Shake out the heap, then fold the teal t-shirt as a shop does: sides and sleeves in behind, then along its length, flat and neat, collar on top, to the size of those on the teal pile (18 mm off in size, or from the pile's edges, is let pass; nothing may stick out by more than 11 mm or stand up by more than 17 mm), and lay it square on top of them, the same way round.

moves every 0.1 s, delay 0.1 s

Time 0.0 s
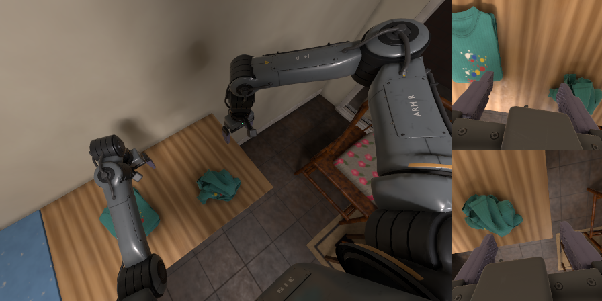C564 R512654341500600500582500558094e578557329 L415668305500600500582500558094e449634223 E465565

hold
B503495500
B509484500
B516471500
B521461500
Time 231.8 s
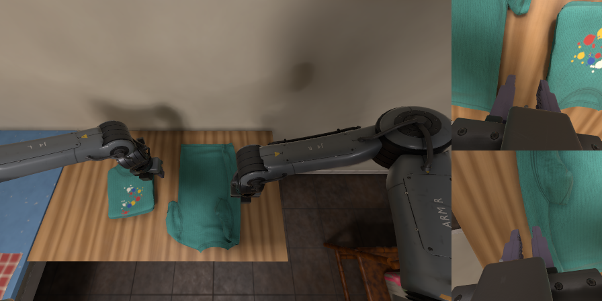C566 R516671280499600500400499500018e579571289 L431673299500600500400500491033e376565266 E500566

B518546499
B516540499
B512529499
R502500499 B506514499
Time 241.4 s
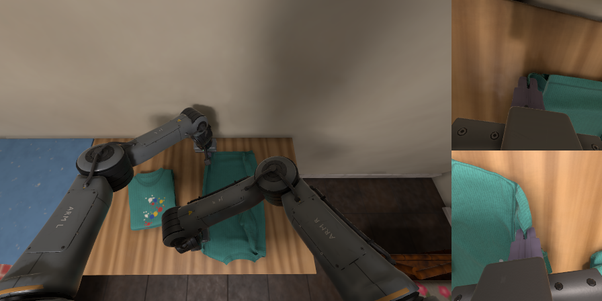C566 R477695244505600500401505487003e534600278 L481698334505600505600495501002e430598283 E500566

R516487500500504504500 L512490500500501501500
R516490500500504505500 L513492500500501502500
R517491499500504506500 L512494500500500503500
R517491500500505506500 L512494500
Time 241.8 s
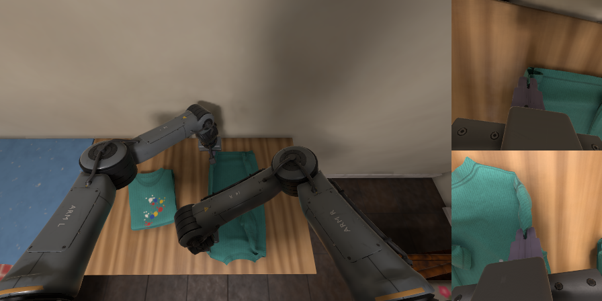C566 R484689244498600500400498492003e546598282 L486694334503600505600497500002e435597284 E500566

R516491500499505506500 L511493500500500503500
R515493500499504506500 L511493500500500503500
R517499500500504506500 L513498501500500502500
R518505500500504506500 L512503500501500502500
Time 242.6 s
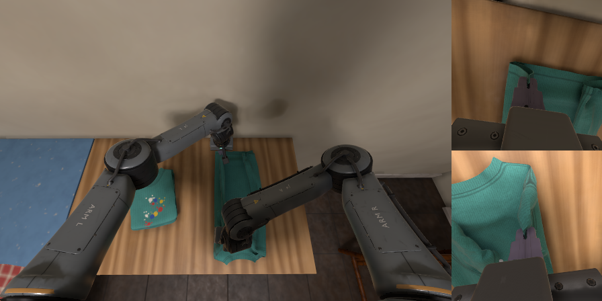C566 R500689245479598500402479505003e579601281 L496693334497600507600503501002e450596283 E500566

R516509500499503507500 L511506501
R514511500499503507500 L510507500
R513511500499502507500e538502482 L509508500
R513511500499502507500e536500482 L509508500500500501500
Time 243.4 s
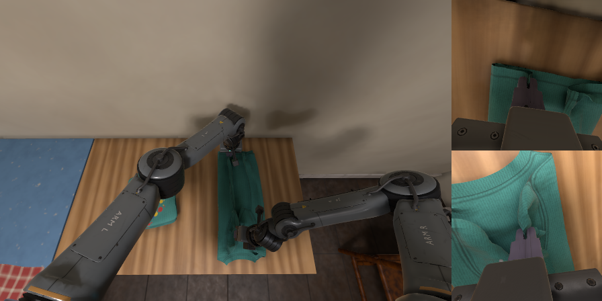C566 R512698245460592500409460513003e609603266 L505699334496600507600504501002e465599279 E500566

hold
hold
hold
R500500500 L500500500
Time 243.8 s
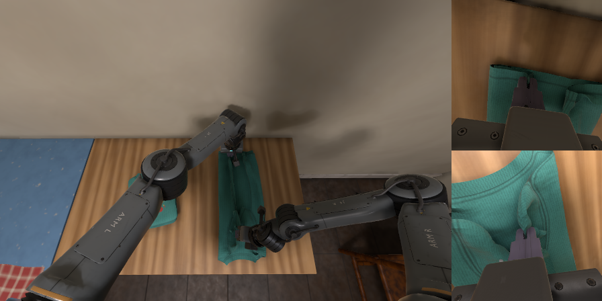C566 R512698245459591500409460513003e609603266 L505699334496600507600504501002e465599279 E500566

hold
R501500500
hold
hold
hold
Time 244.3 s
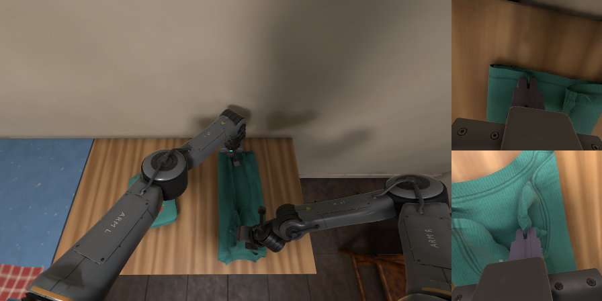C566 R513698245459591500409460513003e609603266 L505699334496600507600504501002e465599279 E500566

hold
hold
hold
hold
hold
R500500500500500500517 L500500500500500500515
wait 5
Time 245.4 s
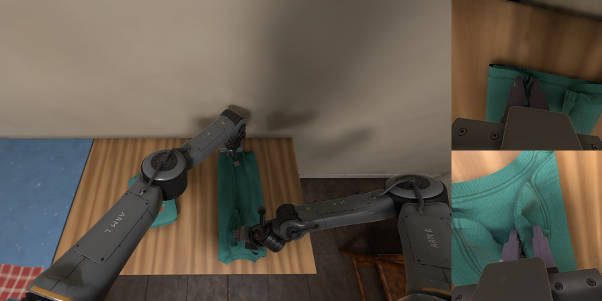C566 R513698245459591500409460513020e609603266 L505699334496600507600504501017e465599279 E500566

hold
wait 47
R501501500500500496500 L501500500500500499500
R502501500500500492500 L501500500500500498500
R502500501500500490500 L500499501
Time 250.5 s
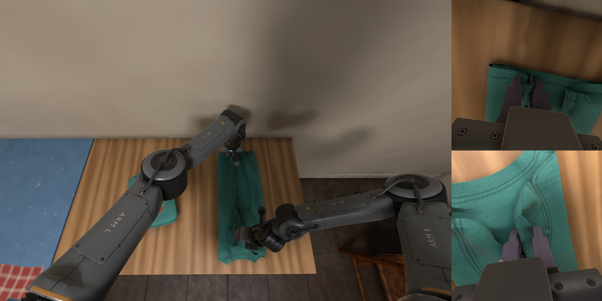C566 R513698244463593500408464513020e605603268 L506699334497600507600503501017e464599279 E500566

R503500500500500489500 L502499500500500498500
R507499500500499489500 L507499500500500497500
R509499500500498489500 L508500500501500496500
R511499500501498488500 L511500500501500495500
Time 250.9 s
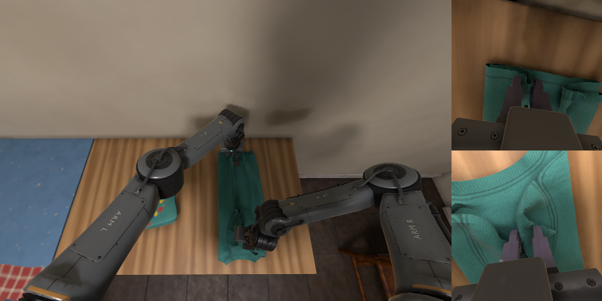C566 R515698245478598499403479512020e594603275 L507699334500600507600500501017e462599280 E500566

R510499500501497488500 L509499500501500495500
R510498500500497489500 L509499500501500495500
R510497500500498489500 L509498500501500496500
R511493501500498493500 L509493497501500496500
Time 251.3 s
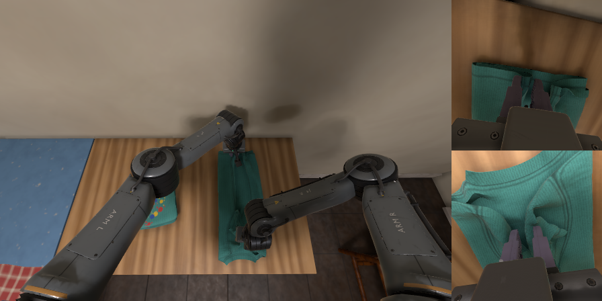C566 R520697245496600500400496508020e583602279 L511698334508599509600492501017e458600280 E500566

R511489501500497498500e501488505 L507486496501500496500
R512487502500496499500e507486504 L506482496501500496500e481493508
R510486502500497500500 L504482495501501497500
R508483503500498503500 L495483493501506499500
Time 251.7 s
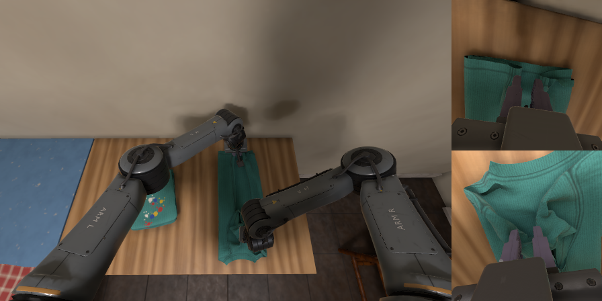C566 R525692246500600500400500504020e585597281 L515692332513599511599487500017e450598283 E500566

R508482505500498505500 L486482490500511500500
R508481506500499505500 L483481490500513501500
R507481505500499505500 L483480491501514502500
R507480506500499506500 L483481490500514501500
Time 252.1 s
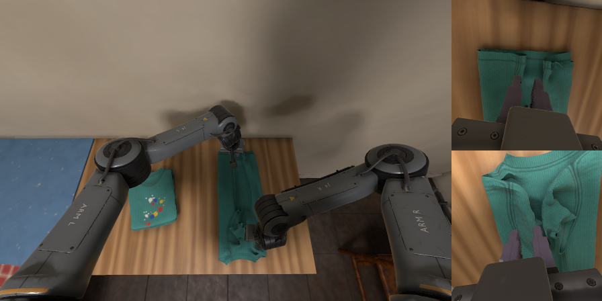C566 R528684248493600500400493501020e598590279 L509684328514598510598487484017e438594285 E500566

R508481506500499506500 L482481490500514501500
R508481505500499506500 L483481490501514501500
R507482505500499505500 L485482490500513501500
R504489503500499503500 L491489494500508501500
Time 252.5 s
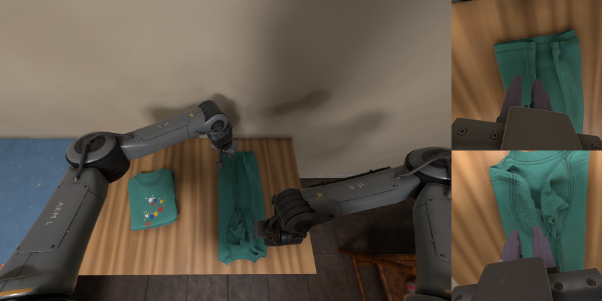C566 R532675250484599500401484500020e611583272 L501675324515599508592489463017e427589286 E500566

hold
L499501500
R500500500
hold
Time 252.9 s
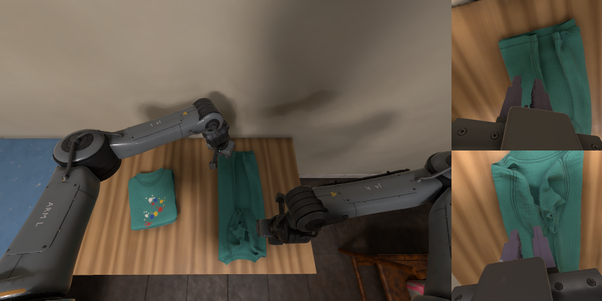C566 R533673251482598500402482499020e613583271 L499673323514599507590490459017e426588286 E500566

hold
B497496500
B488488501
L502500499 B478477501
B471470501
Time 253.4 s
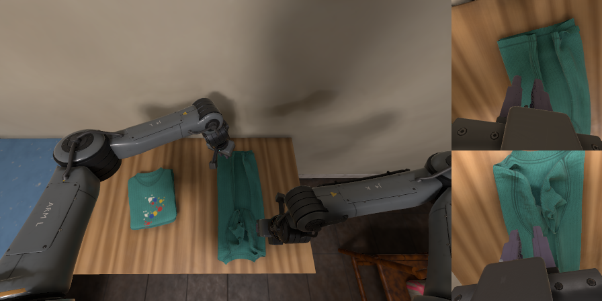C566 R532673251482598500402482499020e614583270 L499673323514599507591490459017e428588284 E500566

B470469501
B476475501
B488486501
hold
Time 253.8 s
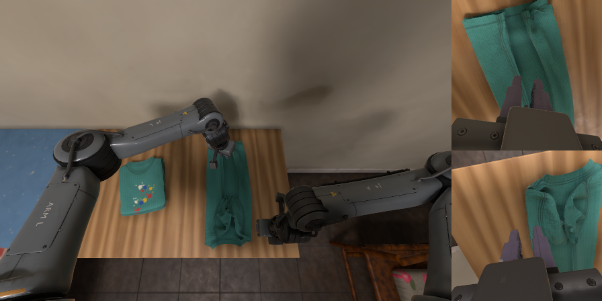C566 R533673250482598500402482499020e613583271 L500673322515599507591490459017e426588286 E500566

hold
hold
hold
hold
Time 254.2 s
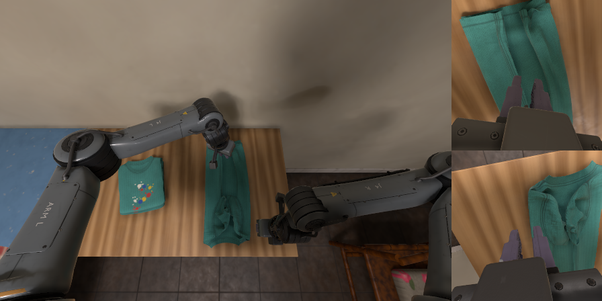C566 R533673251482598500402482499020e613583271 L499673323514599507591490459017e426588286 E500566

hold
hold
L495502488501507499528
L490504476503514498500
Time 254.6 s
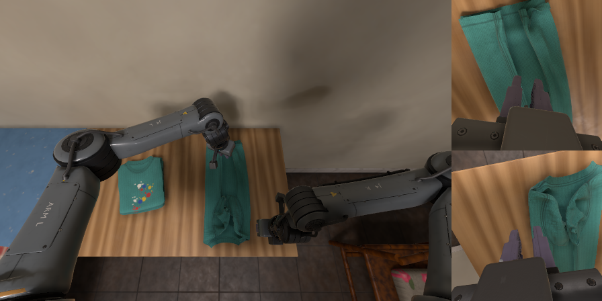C566 R533673251482598500402482499020e613583271 L499674321515599507589490455017e424589285 E500566

L487506471504516498500
L488505471503516497500
L489505471503516497500
L488505471503516498500
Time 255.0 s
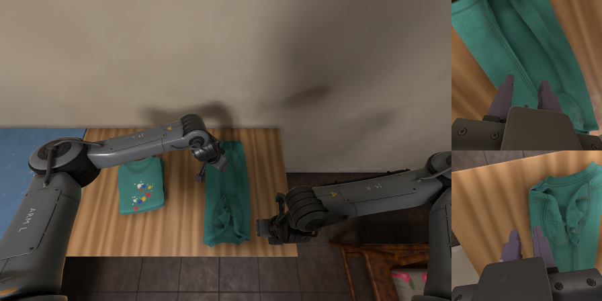C566 R533673251482598500402482499020e613583271 L493676308521597509574490434045e411591281 E500566

L488506471503516498500
L489505472503516497500e476500489
L489505472503516497500
L488505472503516498500
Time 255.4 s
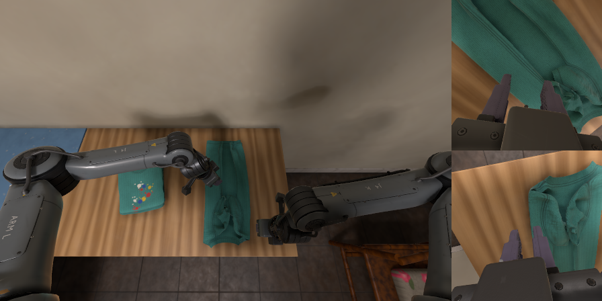C566 R533673251482598500402482499020e613583271 L488678295527596508555491417045e400592276 E500566

L488505471503516498500
L488505471503516497500
L488505472503515497500
L488505472503515498500
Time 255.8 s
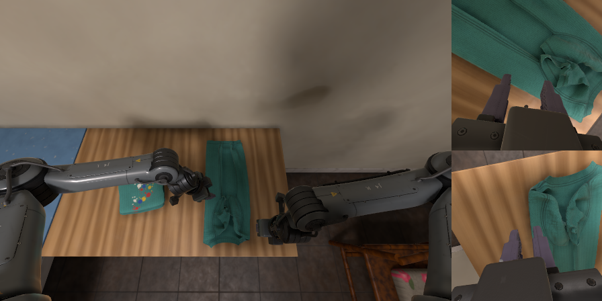C566 R533673251482598500402482499020e613583271 L483680282532595505533494406045e390593269 E500566

L489505471503516498500
L489505471503516497500e482498485
L488505471503516497500
L488504474503515498500
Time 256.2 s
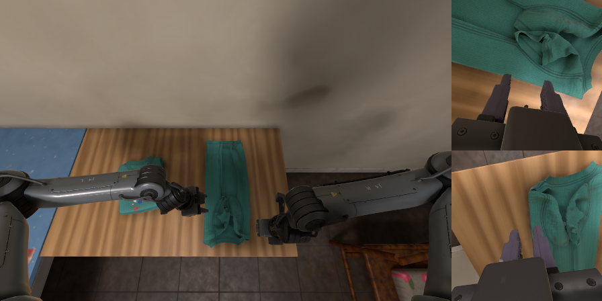C566 R533673251482598500402482499020e613583271 L478682269536593502508499400045e382593262 E500566

L493503483502509499500
hold
hold
hold
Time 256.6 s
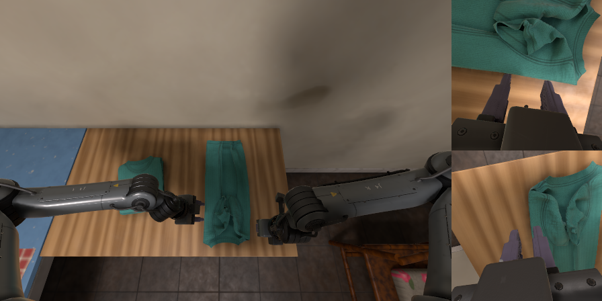C566 R533673251482598500402482499020e613583271 L476683265537593500500500400045e379593259 E500566

hold
hold
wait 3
L507505500500500503500
L514511500500500507500
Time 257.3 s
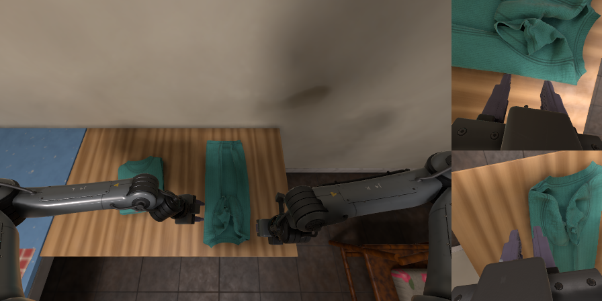C566 R532673251482598500402482499020e613583271 L477684265535594500500500400045e382594261 E500566

L519513500499500508500
L517513499499500508500
L516513499500500508500
L517512499500500508500
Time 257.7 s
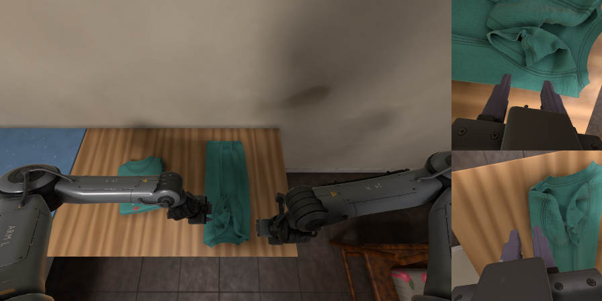C566 R532673251482598500402482499020e613583271 L485690265524597500500499400045e398599271 E500566

L517512499500500508500
L516513500500500507500
L511518499500500504500
L506521499e514509500
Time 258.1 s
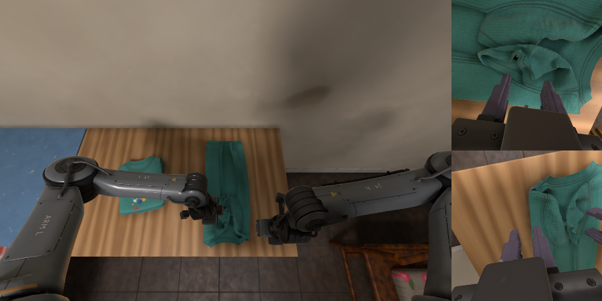C566 R533673251482598500402482499020e612583271 L492697265514599499500499400045e412604276 E500566

L503514500
L501504501
L500500500500500500500
hold
hold
